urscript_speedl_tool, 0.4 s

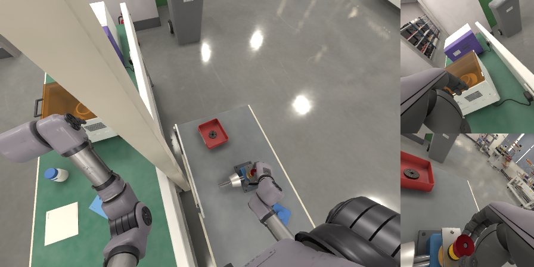R 276 821 147, 0 100 0, 30 0 95, 27, tips 9 26 123, 22 69 125, 5 67 124, -12 43 56, -28 40 51. L -409 517 221, 0 100 0, 50 0 -87, 96, tips 15 12 123, 26 -105 124, 5 -106 125, -16 -106 122, -40 -102 103. Base. Head -30 66. Camera 945, 0 91 41, 100 0 0

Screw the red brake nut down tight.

speedl(in_tool([0.001, 0.000, 0.000, 0.00, 0.00, 0.27]), a=5) # right
rq_move(224) # right
set_thumb([0.003, 0.003, -0.002]) # right
set_index([0.000, 0.000, 0.000]) # right
set_middle([0.000, 0.000, 0.000]) # right
set_ring([0.000, 0.000, 0.000]) # right
set_little([0.000, 0.000, 0.000]) # right
speedl(in_tool([0.000, 0.000, 0.000, 0.00, 0.00, 0.00]), a=5) # left
rq_move(0) # left
set_thumb([0.000, 0.000, 0.000]) # left
set_index([0.000, 0.000, 0.000]) # left
set_middle([0.000, 0.000, 0.000]) # left
set_ring([0.000, 0.000, 0.000]) # left
set_little([0.000, 0.000, 0.000]) # left
set_base([0.000, 0.000, 0.000])
set_head([0.00, 0.00])
